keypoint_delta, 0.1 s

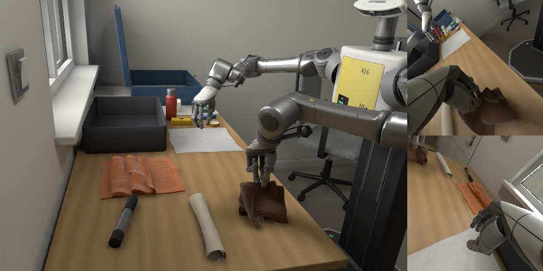R 22 438 1265, 0 100 0, -67 0 -75, 29, tips 15 28 134, 25 73 135, 7 73 135, -11 43 71. L 190 460 834, 5 98 -19, 24 -20 -95, 0, tips 17 -44 133, 26 -60 135, 7 -60 134, -11 -47 60. Base. Camera 551, 2 36 93, 100 -5 0

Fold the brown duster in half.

R500500500497500497503500503t500501499i501500500m500499499r500501500 L496511516501498494503497485t502479491i498511496m499510495r500500500 B500500500
